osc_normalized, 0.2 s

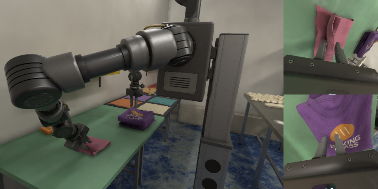R 411 -251 120, 0 0 -100, -99 11 0, 22. L 451 196 30, -1 -67 -74, -1 -74 67, 24. Base. Camera -41 779 467, 35 -91 -23, -93 -37 6

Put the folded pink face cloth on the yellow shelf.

[0.000, 0.000, 0.000, 0.000, 0.000, 0.000, 0.60, 0.000, 0.000, 0.000, 0.000, 0.000, 0.000, 0.56, 0.000, 0.000, 0.000]
